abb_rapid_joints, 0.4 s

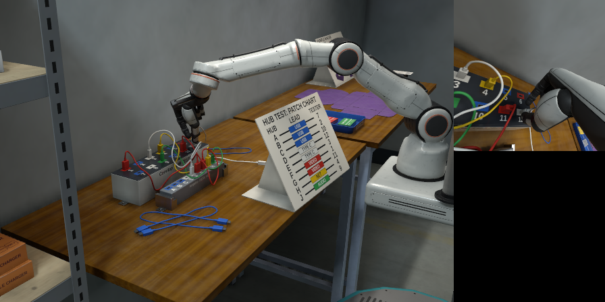R joints -36 49 54 -70 83 46, 758 317 1001, 0 -24 -97, 91 -40 10, 8, tips 19 45 176, 22 86 178, 9 62 97, -15 60 86, -31 58 78. Torso joints 507. Base. Camera -192 1623 1560, 49 -80 -36, -85 -53 1
MoveAbsJ [-36.1,48.7,54.3,-69.9,82.9,46.3], vmax, fine, tool0;
g_MoveTo 7.6;
Set_thumb [19.1,45.1,176.2];
Set_index [22.5,85.9,177.5];
Set_middle [9.2,62.2,96.9];
Set_ring [-14.7,59.9,85.7];
Set_little [-31.2,57.5,78.0];
Set_torso [506.7];
Set_base [0.0,0.0,0.0];

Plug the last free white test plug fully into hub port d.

MoveAbsJ [-36.5,50.6,45.7,-70.9,89.3,39.2], vmax, fine, tool0;
g_MoveTo 7.0;
Set_thumb [21.1,46.1,176.2];
Set_index [22.2,86.0,177.5];
Set_middle [9.2,62.2,104.9];
Set_ring [-14.4,56.7,92.1];
Set_little [-30.1,56.2,83.7];
Set_base [0.1,0.0,0.0];
